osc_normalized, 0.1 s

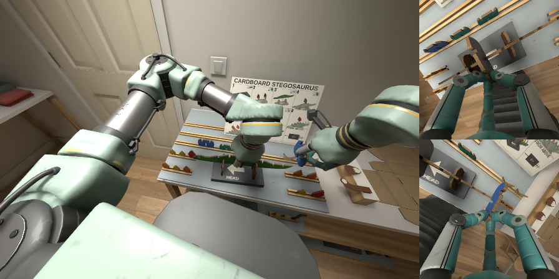R 436 -170 226, 33 7 -94, 23 -97 0, 2, tips 0 -10 146, 6 6 144, -5 6 143. L 400 18 171, 26 5 -96, 22 -97 1, 1, tips 0 11 145, 5 -5 144, -5 -5 143. Base. Camera 100 26 586, 62 23 -75, 35 -94 0

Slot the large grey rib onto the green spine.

[0.000, 0.000, 0.000, 0.000, 0.000, 0.000, 0.79, 0.000, 0.000, 0.000, 0.000, 0.000, 0.000, 0.000, 0.000, 0.000, 0.000, -0.001, -0.037, 0.000, 0.000, 0.000, 0.65, 0.000, 0.000, 0.000, 0.000, 0.000, 0.000, 0.000, 0.000, 0.000, 0.000, 0.000, 0.000]
